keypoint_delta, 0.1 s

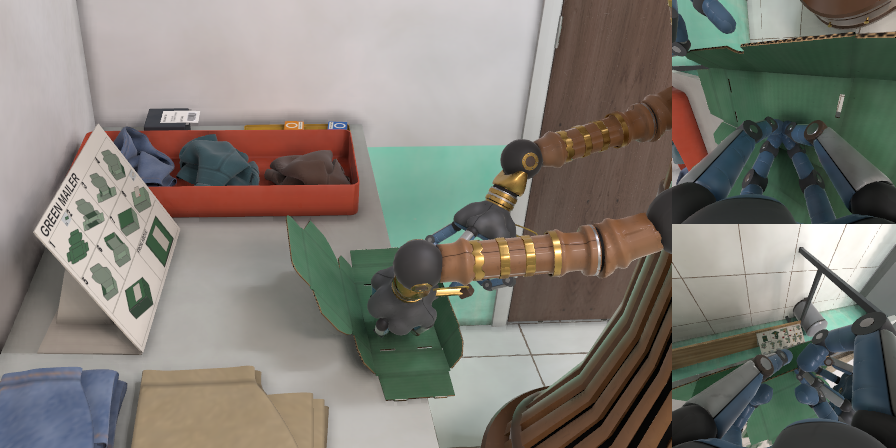R 259 938 1269, -44 79 -43, -48 -61 -63, 11, tips 0 4 177, 34 0 132, 0 34 132, -34 0 132. L 130 954 1179, -6 84 55, 77 38 -51, 0, tips 0 6 178, 10 -2 180, 1 -11 181, -9 -3 179. Base. Camera 976, 1 53 85, 100 -2 0

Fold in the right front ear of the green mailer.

R482487541547524527536532517t500497502i500500500m500500500r500500500 L502511501506502497499499501t500473480i458502465m500545463r542503465 B500500500
